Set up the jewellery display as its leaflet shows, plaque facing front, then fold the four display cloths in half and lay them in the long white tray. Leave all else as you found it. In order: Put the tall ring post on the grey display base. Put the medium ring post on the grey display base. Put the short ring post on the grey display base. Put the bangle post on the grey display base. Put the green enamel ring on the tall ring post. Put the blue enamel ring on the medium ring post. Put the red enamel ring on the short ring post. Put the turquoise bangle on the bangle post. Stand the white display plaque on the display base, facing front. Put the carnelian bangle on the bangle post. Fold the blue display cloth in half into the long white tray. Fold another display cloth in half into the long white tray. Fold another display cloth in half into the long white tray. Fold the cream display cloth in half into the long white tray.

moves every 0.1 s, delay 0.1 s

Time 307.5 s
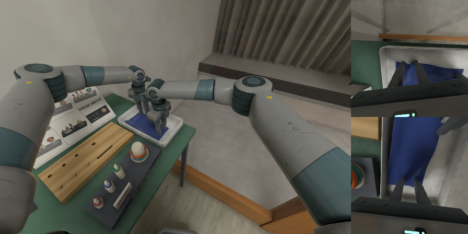C543 R482640369500600500551500586034e558557333 L452641404500600500594500465034e401550338 E507543

R503502502 L498500500
R503501502500500500505 L497500500500500500504
R503501503 L497500500
R503501502500500500505 L497500500500500500505
R503501503 L498500500
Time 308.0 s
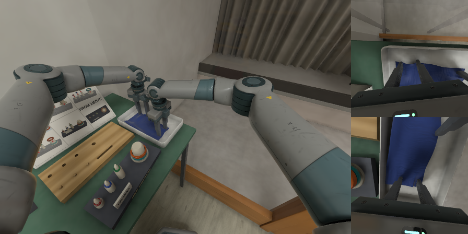C543 R482640370500600500551500586054e558557333 L451641404500600500594500465050e401550338 E507543

R504501502500500500505 L498500500500500501504
R504501503 L498500500
R504501502 L498500500
R503501502 L498500500500500500500
hold
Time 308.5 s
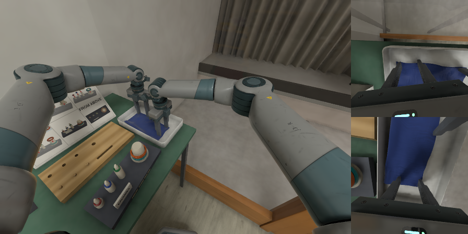C543 R483640371500600500551500586059e558558333 L450641405500600500594500465054e401550338 E507543

hold
hold
R502497499 L500495499
R501492499 L500489499
R501486499 L500479499
R501480499 L501472498
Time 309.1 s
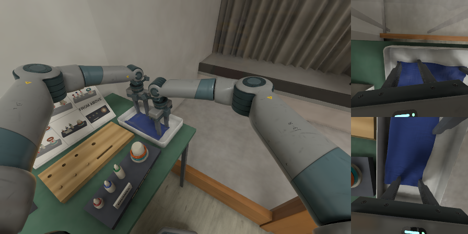C543 R483640371500600500551500586059e558557333 L449640405500600500594500465054e400550338 E507543

R502478498 L501468496500499500500
R502478498e500487500 L501471493500497500500e500484499
R502479497e500488500 L502476491500491500500
R503479495500500500497e501486500 L501480489500485500497
R504480492 L501482485500480500500
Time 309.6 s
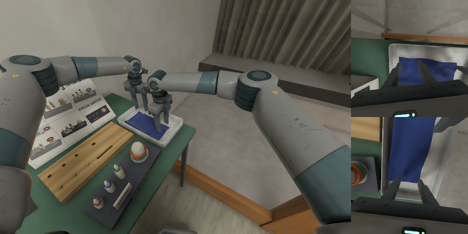C543 R483631371500600500551500586059e559551333 L449628403500600500595500470054e398542336 E507543

R506480489500500500497 L501483482500478500500
R508480487 L502482480500477500500
R508481485 L502482480500477500497
R509483484 L502483480500476500500
R509483485500499500497 L501483480500476500500
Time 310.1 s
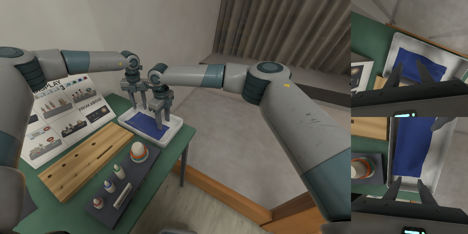C543 R486623366500600500551500586054e564545332 L450621396500600501600500503048e393536333 E507543

R509483485 L502483480499476500500
R508483484 L502482480499477500500
R508483484 L502483480499477500500
R508483484499500500496 L501483480500477500496e494486493
R508483484 L502483480500476499500
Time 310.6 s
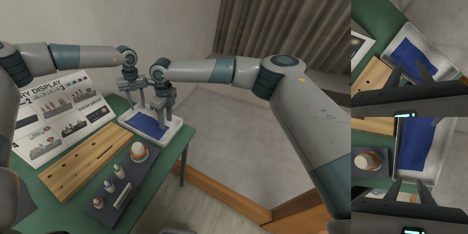C543 R489616360500600501551499586051e569542332 L450614388500600500594500535048e389532330 E507543

R509483485 L502482480500476499500
R509483485 L502482480500476500500
R509483485500500500496 L501482480500477500497
R509483484e509489497 L502483480500477500500
R509483484e511487496 L502483481500477500500
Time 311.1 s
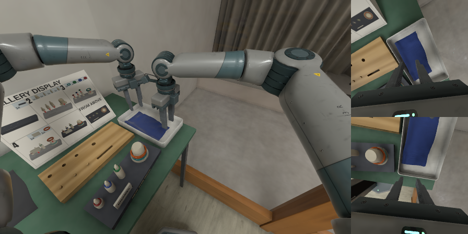C543 R492609354500600500551500586043e574537331 L450607380500600500576500565041e386526326 E507543

R508482484 L502485482500479500500
R508483485500499500497 L501487485500482500500
R508485487 L501491488499487500500
R506488490 L501493492499491500500
R504493493
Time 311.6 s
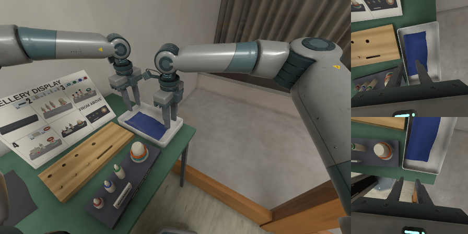C543 R496602348500600500550500587040e579531329 L451601374500600500552500585041e383522323 E507543

hold
hold
R501499498
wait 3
R501499499 B500500502
B499500506
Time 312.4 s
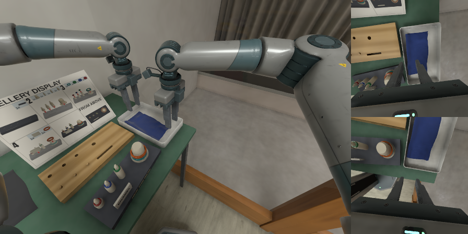C543 R496601347500600500550500587040e579531329 L451601373500600500550500587041e383522323 E507543

B499501513
B498501521
B497501529
B496501536
B495502542
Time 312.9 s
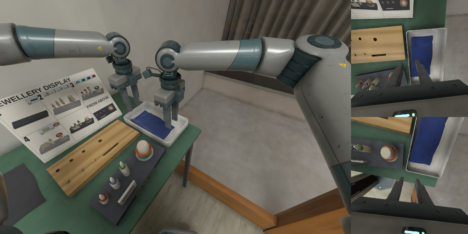C543 R496601347500600500550500587040e579530328 L451601373500600500550500587041e383522322 E507543

B495502549
B494502555
B494502561
B493503566
B492503571
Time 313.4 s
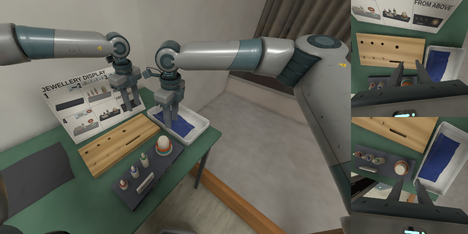C543 R496601347500600500550500587040e576530330 L451601373500600500550500587041e380522319 E507543

B492503576
B491503580
B491503583
B491503585
B491503587
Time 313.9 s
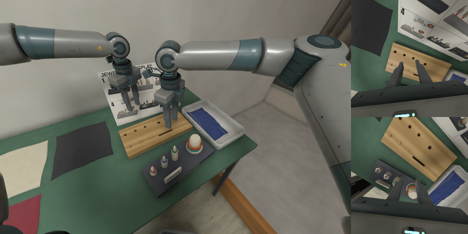C543 R496601347500600500550500587040e576530330 L451601373500600500550500587041e379522318 E507543

B491503589
B490503589
B490503589
B490504589
B491504588
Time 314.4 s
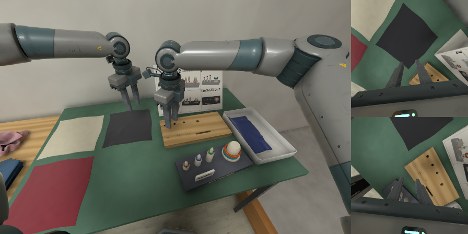C543 R496601347500600500550500587040e575530330 L451601373500600500550500587041e379522318 E507543

B491503586
B491503584
B491503581
B492503577
B492502572
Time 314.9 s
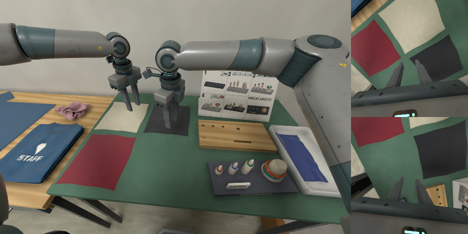C543 R496601347500600500550500587040e579530328 L451601373500600500550500587041e383522323 E507543

B493502568
B493502563
B494503558
B495502551
B496502545
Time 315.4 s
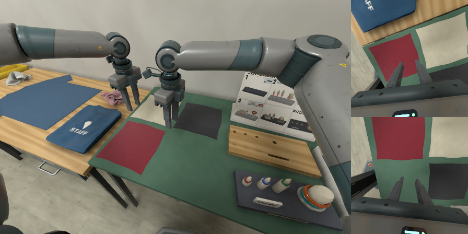C543 R496601347500600500550500587040e579530328 L451601373500600500550500587041e383522323 E507543

L501499499 B496501538
B496502531
B497501524
B498501517
B499500509
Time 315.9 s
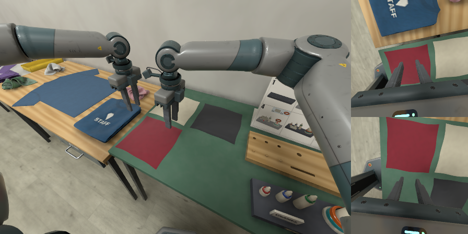C543 R496601347500600500550500587040e580531329 L451601373500600500550500587041e383522323 E507543

hold
hold
R501504499 L501504498
R500511498 L499511498
R499522498 L498522498
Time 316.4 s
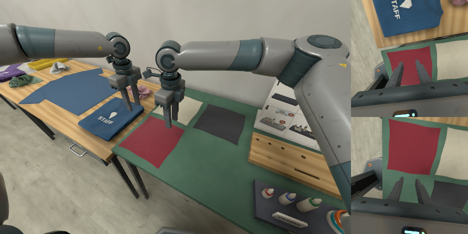C543 R496602347500600500550500587040e579531329 L451601373500600500550500587041e382523323 E507543

R498531498 L498531498
R498537499500499500500 L499537498500499500500
R499540498 L499540497
R499540498 L499540497e501518506
R499540498 L498540497
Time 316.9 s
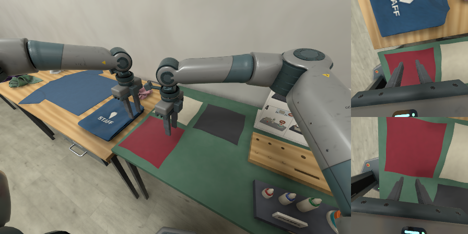C543 R496614347500600500549500587040e578539330 L450614373500600499549501587041e382529324 E507543

R499540498e496524503 L498539497501499500500
R499538499500499501500e498522502 L498537498
R499531499e496520502 L499531498
R499522499e498516501 L499522498
R500512498 L501511499
